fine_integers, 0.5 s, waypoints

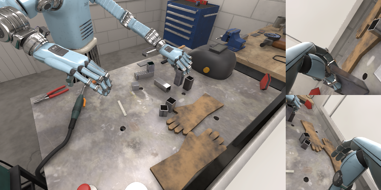R 338 -494 233, 0 0 -100, 100 0 0, 108, tips 16 23 126, 25 155 127, 7 155 127, -11 156 122, -28 156 103. L 672 -157 110, 42 8 -90, -68 69 -25, 34, tips 16 -66 127, 25 -116 128, 7 -116 128, -11 -113 122, -28 -110 106. Camera 569 -826 534, -10 72 -68, 99 16 2
33811,-49420,23295,-22199,-22213,15,10800,1608,2282,12634,2492,15526,12730,655,15508,12731,-1141,15580,12247,-2804,15588,10297,67162,-15708,10981,-10854,24822,-1373,3404,1641,-6572,12715,2514,-11611,12780,661,-11640,12771,-1125,-11263,12226,-2780,-11034,10632

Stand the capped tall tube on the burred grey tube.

33767,-49399,23319,-22209,-22221,17,10800,1608,2282,12634,2492,15526,12730,655,15507,12731,-1141,15580,12247,-2805,15589,10297,60247,-17122,14441,-10501,24947,-1479,1959,1748,-8644,12289,2329,-9764,12462,589,-10462,12475,-1124,-11067,12192,-2774,-11019,10631
